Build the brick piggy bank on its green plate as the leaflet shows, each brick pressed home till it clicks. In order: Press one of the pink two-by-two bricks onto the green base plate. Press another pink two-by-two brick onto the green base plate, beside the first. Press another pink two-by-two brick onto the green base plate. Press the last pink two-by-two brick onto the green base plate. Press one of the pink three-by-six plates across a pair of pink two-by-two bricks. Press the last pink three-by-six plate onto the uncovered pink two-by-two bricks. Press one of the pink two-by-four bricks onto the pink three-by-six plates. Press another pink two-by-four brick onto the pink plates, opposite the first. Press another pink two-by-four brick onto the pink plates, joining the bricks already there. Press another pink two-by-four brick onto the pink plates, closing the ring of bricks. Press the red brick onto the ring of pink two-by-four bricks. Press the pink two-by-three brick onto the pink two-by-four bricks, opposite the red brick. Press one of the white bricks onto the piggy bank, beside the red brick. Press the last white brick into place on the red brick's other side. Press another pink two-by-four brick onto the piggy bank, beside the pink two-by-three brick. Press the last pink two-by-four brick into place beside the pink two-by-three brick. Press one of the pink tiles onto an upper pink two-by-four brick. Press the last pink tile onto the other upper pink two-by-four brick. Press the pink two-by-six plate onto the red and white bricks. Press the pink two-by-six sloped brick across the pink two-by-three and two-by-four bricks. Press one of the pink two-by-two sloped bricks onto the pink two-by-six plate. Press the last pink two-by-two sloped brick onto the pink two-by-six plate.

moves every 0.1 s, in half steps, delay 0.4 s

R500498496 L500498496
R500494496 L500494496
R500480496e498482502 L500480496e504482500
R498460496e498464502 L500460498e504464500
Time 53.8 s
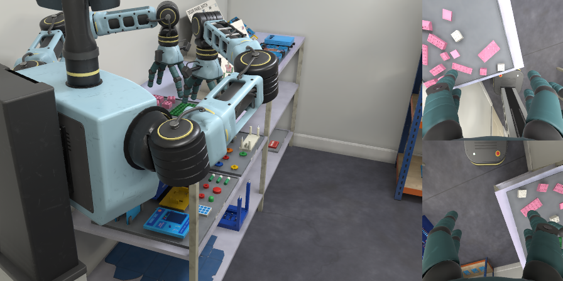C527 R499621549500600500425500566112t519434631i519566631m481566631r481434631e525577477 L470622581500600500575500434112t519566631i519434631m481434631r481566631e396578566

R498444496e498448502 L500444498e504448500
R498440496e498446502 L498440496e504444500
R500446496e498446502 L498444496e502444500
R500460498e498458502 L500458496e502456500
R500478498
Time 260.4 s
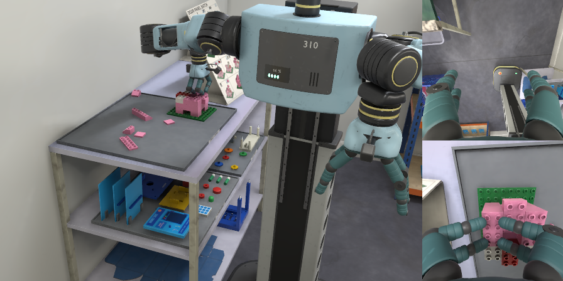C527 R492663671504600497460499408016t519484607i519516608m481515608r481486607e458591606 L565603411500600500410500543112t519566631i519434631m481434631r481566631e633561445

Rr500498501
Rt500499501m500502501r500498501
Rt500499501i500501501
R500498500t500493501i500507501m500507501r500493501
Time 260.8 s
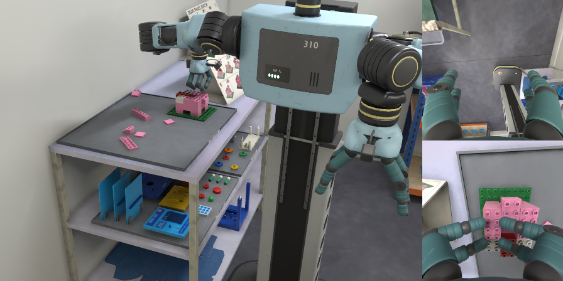C527 R492659671503600497460499408016t519484608i519516608m481515608r481485608e457589606 L565604411500600500410500543112t519566631i519434631m481434631r481566631e633560445

R493490493503504504500t500491502i500509502m500509502r500491502
R481482483503510508500
R457480462507522515500
R436482443511534520500t500499500
R413486427519546527500
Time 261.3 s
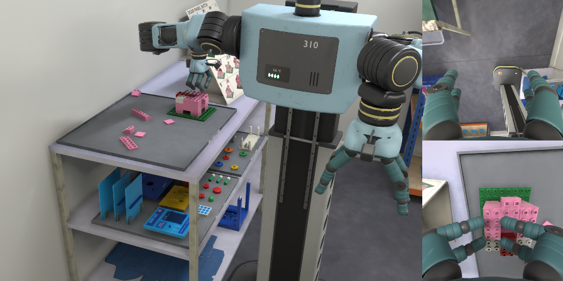C527 R492658671503600497460499408024t519480609i519520609m481520609r481480609e457589606 L565603411500600500410500543112t519566631i519434631m481434631r481566631e633560445

R401490415523552531500
R398502411525554530500
R407520414523550527500
R428554429519540519500
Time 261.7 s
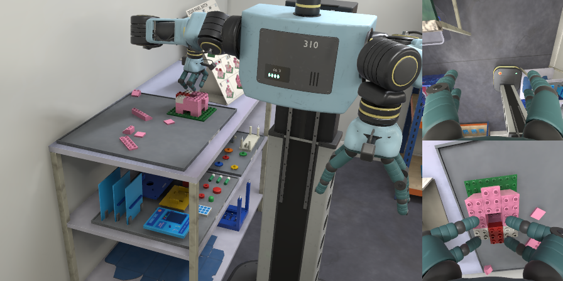C527 R482655663492600505444500417035t519474610i519526610m481526610r481474610e448579598 L565603411500600500410500543112t519566631i519434631m481434631r481566631e633560445

R447580448514530512500
R471584470507518507500
R486566486
R497538496
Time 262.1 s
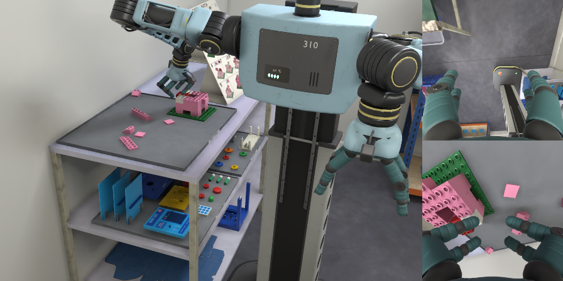C527 R466657650481596522424500435036t519474610i519526610m481526610r481474610e443565586 L565604410500600500410500543112t519566631i519434631m481434631r481566631e633560445

hold
R502504500
hold
hold
